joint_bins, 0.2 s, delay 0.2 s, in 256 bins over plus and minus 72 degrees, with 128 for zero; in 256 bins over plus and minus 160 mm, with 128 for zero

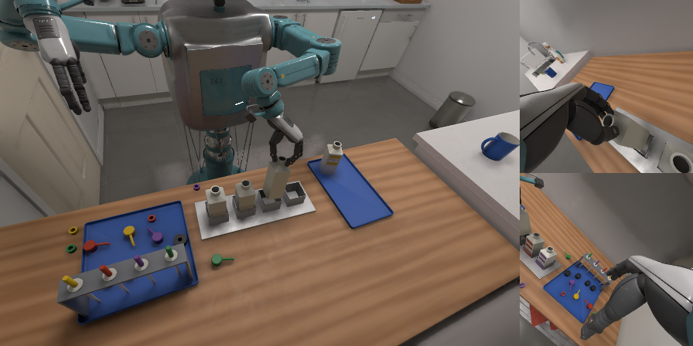R joints 31 98 19 116 99 -92 28, 373 -415 395, 0 0 -100, 100 0 0, 96, tips 15 -12 123, 21 106 124, 4 106 125. L joints 104 3 -92 79 66 -105 132, 555 14 212, 12 -15 -98, -55 -83 6, 21, tips 15 -28 124, 23 -64 125, 6 -65 125. Torso joints 309. Base. Camera 959 -300 710, -57 35 -75, 42 90 10

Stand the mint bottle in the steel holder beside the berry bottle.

128 128 128 128 128 128 128 255 128 128 128 128 128 128 128 128 128 128 128 128 128 128 128 128 16 128 128 128 128 128 128 128 128 128 128 128 128 128
